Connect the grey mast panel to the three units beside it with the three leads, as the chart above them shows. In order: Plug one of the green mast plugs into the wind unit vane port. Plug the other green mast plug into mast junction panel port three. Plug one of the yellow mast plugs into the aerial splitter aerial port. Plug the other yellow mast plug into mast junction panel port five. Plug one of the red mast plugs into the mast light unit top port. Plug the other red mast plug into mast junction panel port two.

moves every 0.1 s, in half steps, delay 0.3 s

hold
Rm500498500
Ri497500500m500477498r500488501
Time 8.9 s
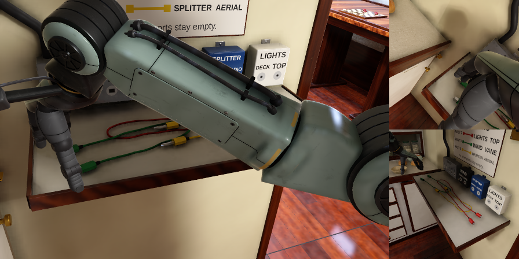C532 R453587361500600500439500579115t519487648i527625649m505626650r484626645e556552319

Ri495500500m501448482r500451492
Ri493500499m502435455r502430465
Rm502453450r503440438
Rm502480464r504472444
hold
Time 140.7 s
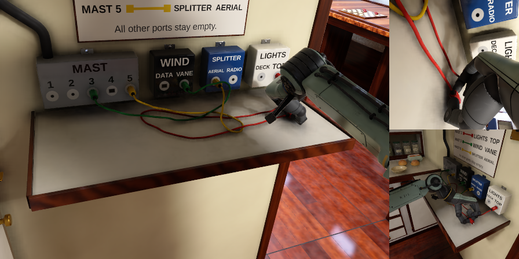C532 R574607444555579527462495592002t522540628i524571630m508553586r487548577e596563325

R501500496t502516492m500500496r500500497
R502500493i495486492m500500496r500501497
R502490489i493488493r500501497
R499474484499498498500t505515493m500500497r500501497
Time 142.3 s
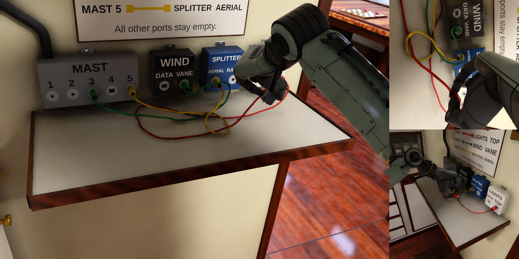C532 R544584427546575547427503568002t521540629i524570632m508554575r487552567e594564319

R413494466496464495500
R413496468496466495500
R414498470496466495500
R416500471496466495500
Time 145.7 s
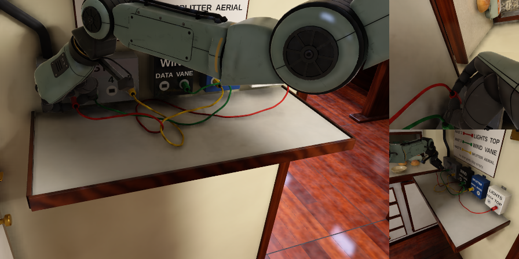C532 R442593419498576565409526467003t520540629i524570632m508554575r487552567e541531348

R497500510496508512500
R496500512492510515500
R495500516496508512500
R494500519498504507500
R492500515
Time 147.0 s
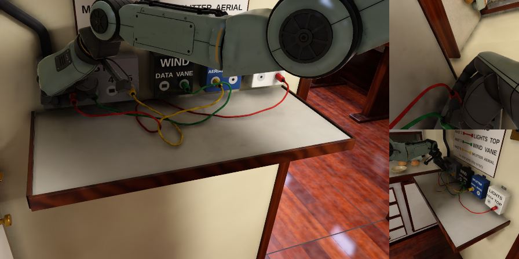C532 R440594424494578562405514473003t520540629i524570632m508554576r487552567e540528352

Rt503521489i503480487
R499500503507498502500t503522488
R499498503516496505500t505523488i504479486
R499496503523496507500
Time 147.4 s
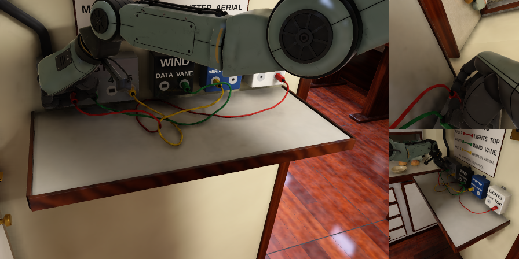C532 R440594424494578562405514473002t519540629i525569632m508554576r487552567e540528352

R499496503526496508500i504478485
R499494503529496509500
R501492502529496509500
R500492500524496509500
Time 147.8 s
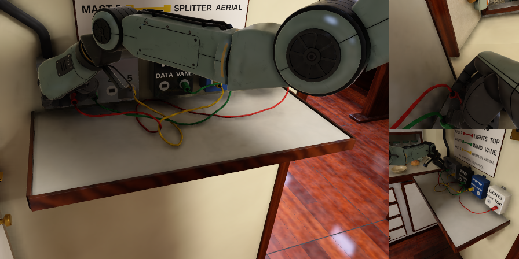C532 R440594424490570571405515473003t520540629i524569632m508554576r487552567e544535347

R500492500521496506500
R501494502514496504500
R502496506503500501500
R501494508491502499500
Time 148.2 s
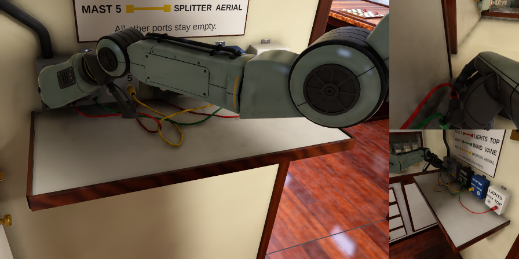C532 R439593424484555582405514472002t520540629i525569632m508554576r487552567e548540342

R499494509484502495500
R499496511488502496500
R499498511496502499500
R498500513
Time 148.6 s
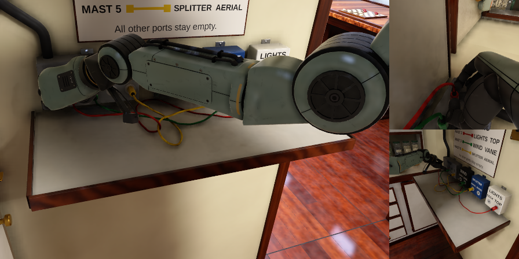C532 R439593424484556582405515472002t520540629i525569632m508554576r487552567e547539344

R499500515
R498500518
R498500520
R497500522
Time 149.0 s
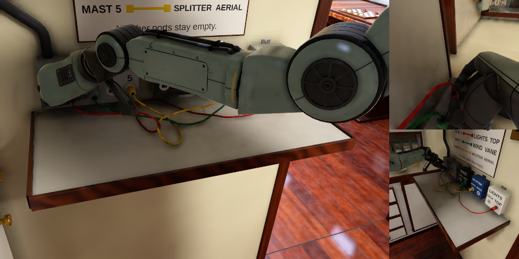C532 R439592425485559580405515472002t520540629i525569632m508554576r487552567e546537345

R497502522
hold
R498502520
hold
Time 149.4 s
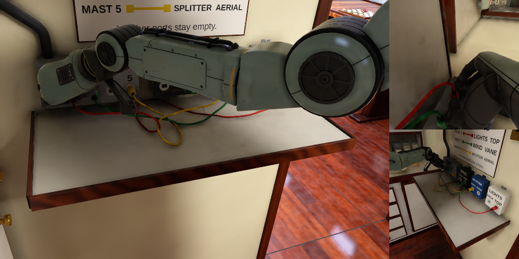C532 R439593426485559580405515472003t521540629i525569632m508554576r487552567e545536346

hold
R500500513
R500500506
R502500499
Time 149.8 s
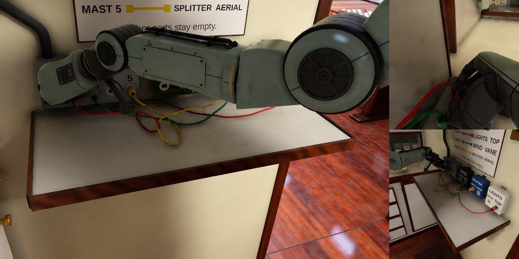C532 R439592426485559580405515472003t521540629i525569632m508554576r487552567e545536346

R504500494
hold
hold
R501500497t504517491i503483489
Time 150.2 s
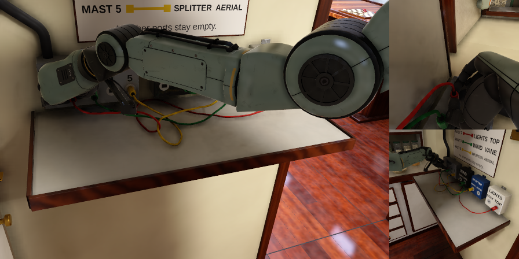C532 R439592426485558580405514472002t520541629i525569632m508554576r487552567e546537345

R500498500t502506498i501494497
R500496500t501500500i501500500
R499492498t500499500i501501500
R499494498
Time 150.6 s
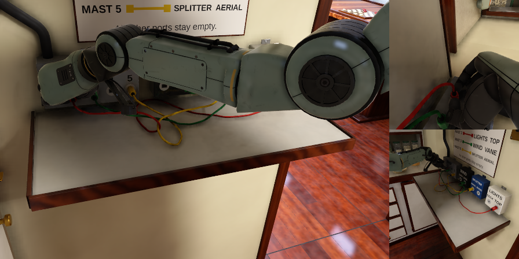C532 R439593426486559580405515472003t520540629i524570632m508554576r487552567e546537345

R501496497t500499499i500501499
R503492495t500497499i500503499
R503486490t501493499i499508499m500499504r500499503
R506472479501506502500t501491501i498510499m500500507r500499506
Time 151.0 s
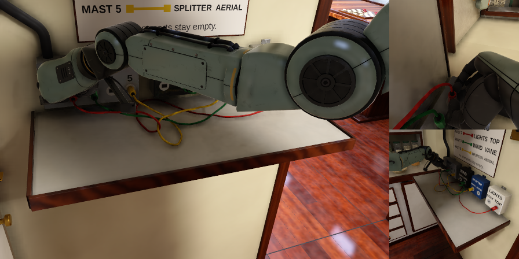C532 R439591426486559580405514472005t520539629i525571632m508554576r487552567e546537345

R509462470499512504500t502490502i498510499m500500507r500499506
R513456464500520506500t501490501i498510499m500500507r500499507
R519460464503530509500t499490505i498510501m500499506r500499506
R521472474504534511500t498490510i498510507m500499505r500498505
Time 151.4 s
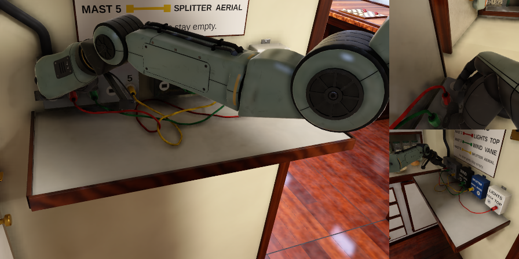C532 R440585421488559580404512476019t521529629i523581631m508553582r487551573e548541341

R520484485504536513500t497490514i497510512
R520490491504536513500t499491513i498510516
R519490494504536513500t501493509i500503511m500500501r500500501
R519492494504534511500t502497504i500502506
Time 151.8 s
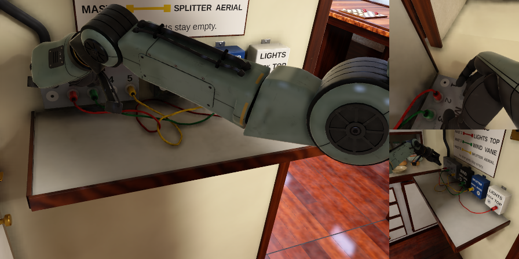C532 R445579415502557582400504500038t520516640i520595638m508552589r487549579e551546333

R520492495504534511500t502500502i500501502
R520490495502536512500
R520492495502536512500t501500500
R518492496504534511500t498500500
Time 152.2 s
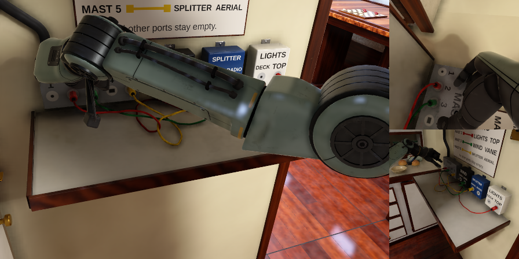C532 R451576414520556580405493529047t521511649i519601650m508552590r487549580e549546330

R520490495504536511500
R520490495504536511500
R520490495502534512500
R520492497502534512500
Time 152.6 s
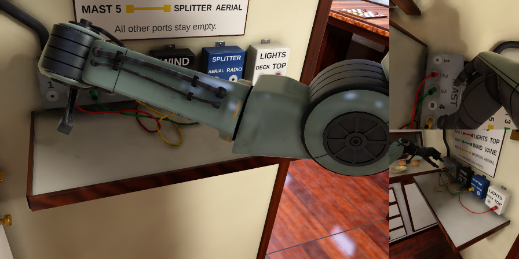C532 R455575413534557575415484551047t520511649i519602650m508552590r487549580e544543328

R520490497504536511500
R520490495502536512500
R520490495502534512500
R522490497502534512500
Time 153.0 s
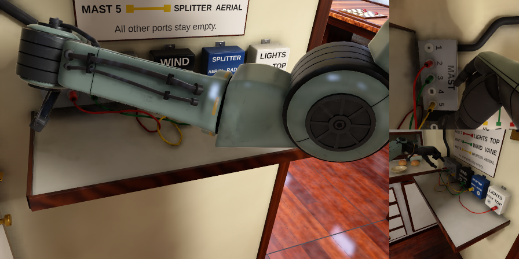C532 R461572412548560564436474573047t519511649i519602650m508552590r487549580e538538328

R523490499502534512500
R521490499502536512500
R521490499502536512500
R521490499501534510500
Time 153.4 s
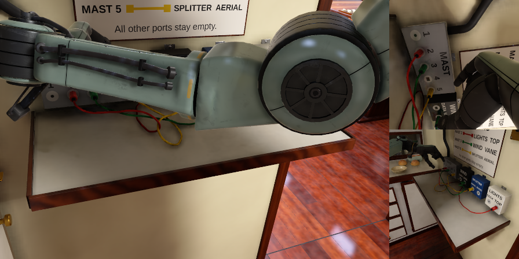C532 R465571411556564553457468584047t519511649i519602650m508552590r487549580e531530329

R520492497501530510500
R516492499501522508500
R512494498499516504500
hold
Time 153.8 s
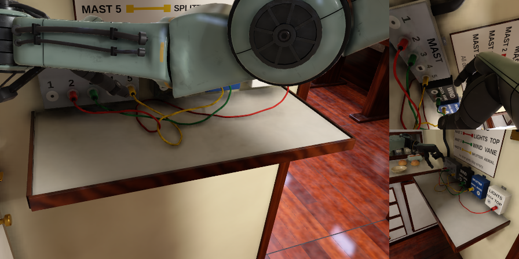C532 R470569410561568540483463591047t519511649i519602650m508552590r487549580e524519333

R500498500
R500500500500500500500
hold
hold
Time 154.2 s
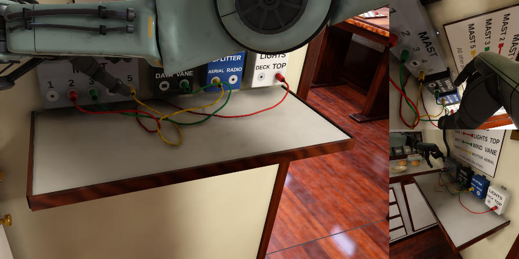C532 R472568409563570535490463592047t519511649i519602650m508552590r487549580e521515334

hold
hold
hold
hold
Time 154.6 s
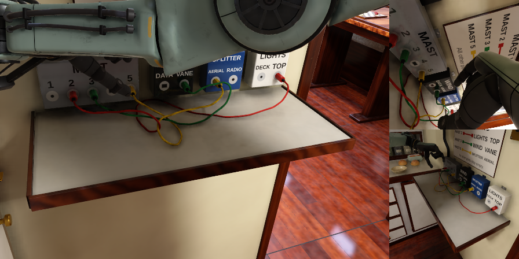C532 R472568409562570535490463592047t519511649i519602650m508552590r487549580e521515334

hold
hold
